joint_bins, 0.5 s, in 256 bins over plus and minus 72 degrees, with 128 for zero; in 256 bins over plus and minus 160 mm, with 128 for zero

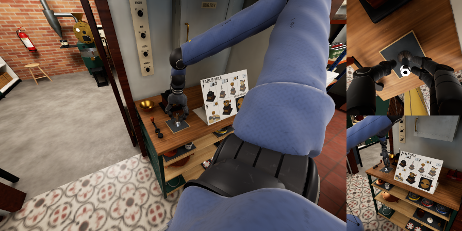R joints -15 121 3 131 -59 13 -79, 503 -507 69, 0 0 -100, -78 -63 0, 38, tips 0 -31 176, 15 30 178, -15 30 178. Torso joints 601. Base. Head -46 40. Camera 113 -69 577, 53 -55 -65, -72 -70 0

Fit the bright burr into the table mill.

128 128 128 128 128 128 128 14 128 140 126 128 118 127 128 118 127 128 128 128 128 128 128
